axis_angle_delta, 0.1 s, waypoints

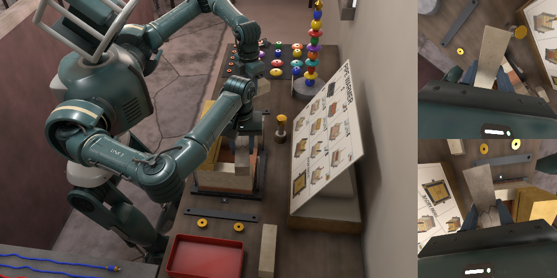R 456 -103 202, 1 1 -100, -99 -11 -1, 39. L 444 193 200, 1 0 -100, 64 -77 0, 39. Base. Camera 572 -861 955, -20 71 -68, 98 19 -9

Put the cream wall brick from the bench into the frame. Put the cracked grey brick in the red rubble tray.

right position: -0.6 -2.9 -0.1; rotation: -0.01 0.02 1.00 7.0; gripper: 2.5
left position: 0.5 -2.1 0.2; rotation: -0.01 0.00 1.00 14.3; gripper: 2.5
base: 0.0 0.0 0.0
